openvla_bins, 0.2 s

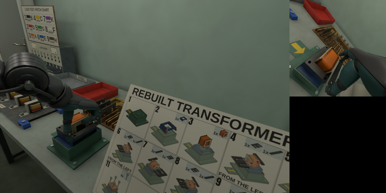R -194 102 467, 3 93 36, 44 -33 83, 93, tips 16 -5 122, 23 115 114, 4 103 123, -8 32 78, -18 32 70. Base. Camera 402, 8 -90 -42

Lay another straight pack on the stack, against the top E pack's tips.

125 128 130 128 128 128 255 128 128 128 128 128 128 128 128 128 128 128 128 128 128 128 128 128 128
